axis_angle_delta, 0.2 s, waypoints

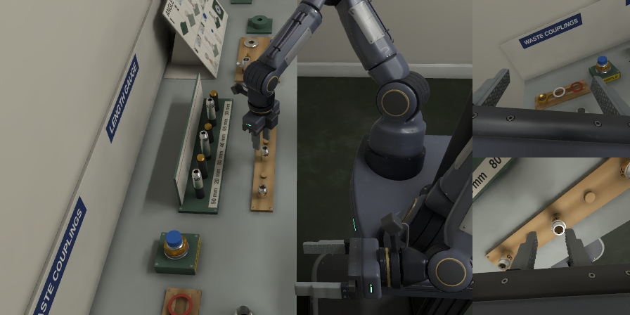R 424 -174 98, 1 0 -100, -55 -84 0, 37. L 322 342 322, 98 -7 -21, -15 -89 -43, 110. Base. Camera 374 743 1047, 9 -66 -74, -100 -8 -5

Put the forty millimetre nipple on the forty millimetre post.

right position: -0.9 -0.7 -0.6; rotation: 0.01 0.06 1.00 5.9
left position: 0.0 0.0 0.0; rotation: -0.32 -0.71 0.63 0.1
base: 0.0 0.0 0.0
